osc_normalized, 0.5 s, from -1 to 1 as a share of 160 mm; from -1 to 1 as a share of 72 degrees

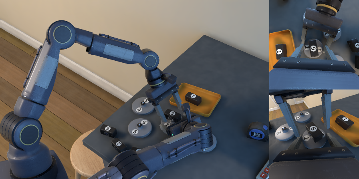R 585 248 888, -22 82 -53, 97 26 0, 89. L 581 257 931, 23 -44 -87, -88 -48 1, 73. Camera 357 -824 2162, 7 71 -70, 97 -20 -11

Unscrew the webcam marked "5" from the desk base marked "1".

[0.001, 0.002, -0.001, 0.000, 0.000, 0.000, -0.33, 0.003, -0.001, -0.025, -0.002, -0.004, -0.660, -0.33]
